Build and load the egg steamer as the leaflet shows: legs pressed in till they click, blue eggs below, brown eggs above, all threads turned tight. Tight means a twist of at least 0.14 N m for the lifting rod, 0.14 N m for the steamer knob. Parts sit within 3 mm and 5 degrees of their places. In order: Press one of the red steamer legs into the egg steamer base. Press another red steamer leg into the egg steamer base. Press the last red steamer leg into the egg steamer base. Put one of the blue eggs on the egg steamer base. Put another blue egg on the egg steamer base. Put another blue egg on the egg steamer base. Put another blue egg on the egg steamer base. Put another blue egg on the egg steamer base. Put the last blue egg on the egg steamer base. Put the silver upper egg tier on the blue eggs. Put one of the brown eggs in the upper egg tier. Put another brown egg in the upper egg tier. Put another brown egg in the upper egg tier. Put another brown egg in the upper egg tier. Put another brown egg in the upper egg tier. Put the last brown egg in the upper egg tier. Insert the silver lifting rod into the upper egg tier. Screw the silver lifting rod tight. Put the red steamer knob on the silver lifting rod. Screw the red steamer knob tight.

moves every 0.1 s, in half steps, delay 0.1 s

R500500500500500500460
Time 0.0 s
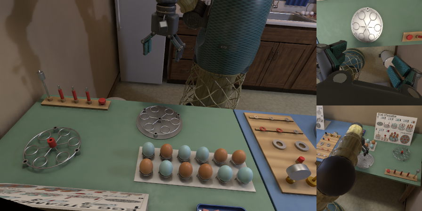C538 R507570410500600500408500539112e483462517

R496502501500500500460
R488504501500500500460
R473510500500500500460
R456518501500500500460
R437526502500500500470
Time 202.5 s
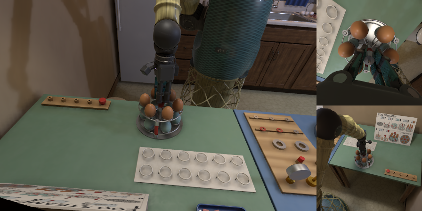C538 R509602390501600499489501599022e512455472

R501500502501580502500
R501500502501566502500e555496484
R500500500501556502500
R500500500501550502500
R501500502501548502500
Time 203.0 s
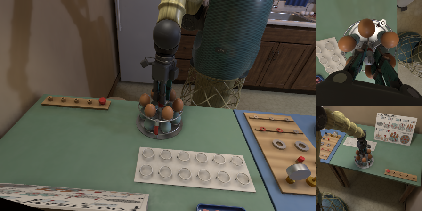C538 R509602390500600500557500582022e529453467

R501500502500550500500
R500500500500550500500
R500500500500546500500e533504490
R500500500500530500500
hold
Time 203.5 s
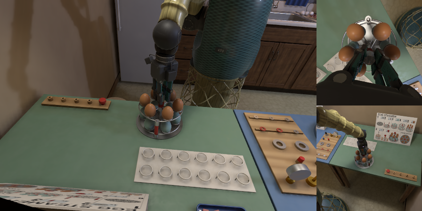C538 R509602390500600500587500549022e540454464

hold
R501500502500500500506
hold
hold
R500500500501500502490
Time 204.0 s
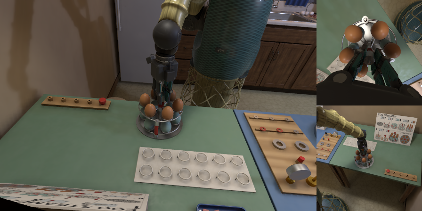C538 R509602390500600500589500545022e540454464

hold
R500500500500500500500
hold
R500500500500502500500
R500500500500518500500
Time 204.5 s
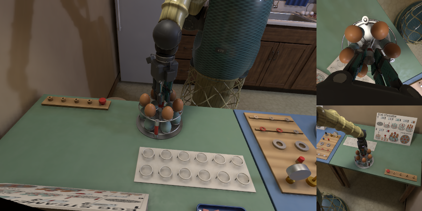C538 R509602390500600500589500545021e541454463

R500500500500534500500
R501500502500528500500
hold
hold
R500500500500502500526
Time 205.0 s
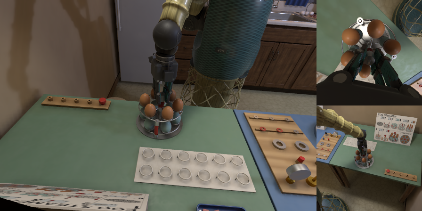C538 R509602390500600500595500530022e545454462

hold
hold
hold
R500498500
R500490500500496500500
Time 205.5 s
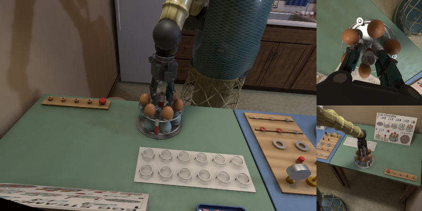C538 R509602390500600500596500529048e545454462

R500478500500488500500
R498460501500480500500
R492450503500472500500
R477454510500468500500e464478539
R458466514500468500500e448484537
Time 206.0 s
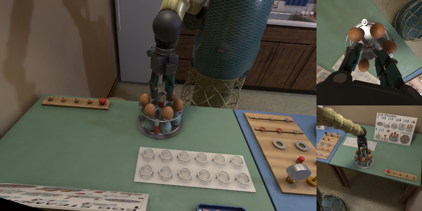C538 R508594391500600500591500542048e543451468

R434484522502468499500e432492529
R413498528502466499500e418500524
R404512532500466500500e410506523
R401524534500468500500e406512521
R401532534501468502500e406518518
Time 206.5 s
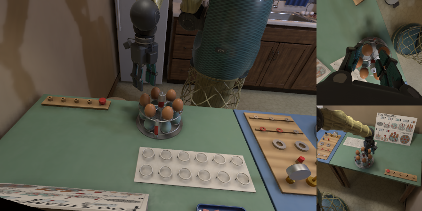C538 R489590397501600500573499569048e523449476

R402536533500468503500
R407540532498468501500
R408544534500468500500
R410548533501468502500
R416550531500468503500e418540517
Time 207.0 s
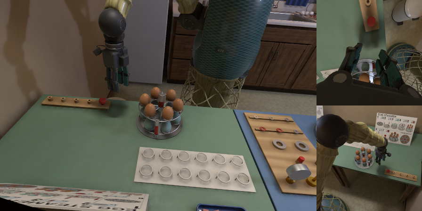C538 R462601406501600500548499588048e497456481

R432546526498468501500
R446540521498470501500
R465528514500476503500
R483518508501484502500
R494506502
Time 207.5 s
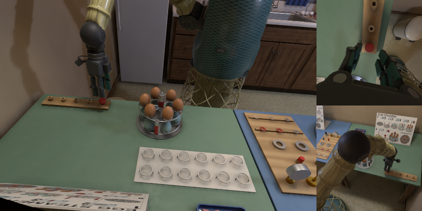C538 R444613413500600500522500598048e479465485

R498502501
hold
hold
R502504499
R502512499
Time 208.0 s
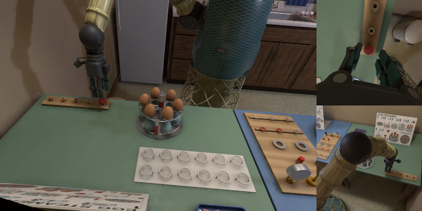C538 R443614413500600500519500598048e478466485

R500524497
R500536497
R502540499
R502538499
R500528500
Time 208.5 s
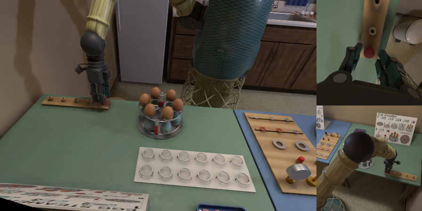C538 R443621412500600500519500598048e477470481

R500516500
hold
hold
hold
R502500499500500500478
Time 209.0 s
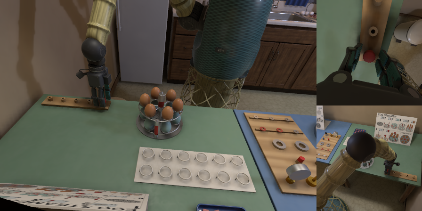C538 R443626413500600500519500598048e476472478

hold
hold
hold
R500494500500498500500e494498512
R500486500500494500500
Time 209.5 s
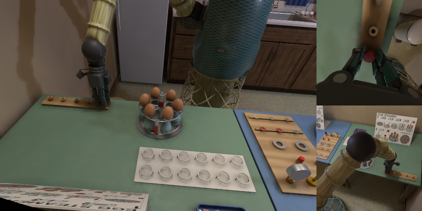C538 R443626412500600500519500598029e476472478

R501470502500488500500
R504452499500480500500
R515438494500472500500
R532434489500468500500
R550436480500466500500
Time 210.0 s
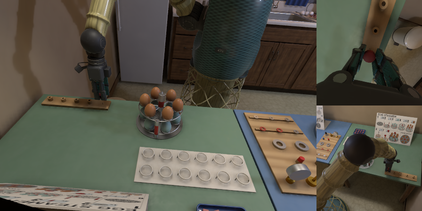C538 R445616412500600500504500600029e476468485

R568440471500464500500e521472522
R582446466500466500500e524476512
R588454464500466500500e527478502
R590460463502466499500e526484495
R590462460502466499500e527486492
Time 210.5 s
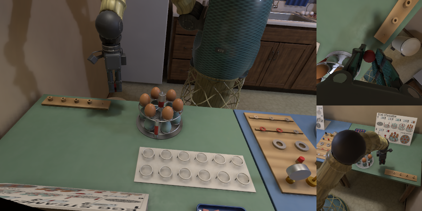C538 R463601404499600500472500596029e483460490

R590466460499466498500e526490491
R592468459499466498500e523492488
R592468459500466500500e522494483
R589470458502466499500
R578474461500466497500
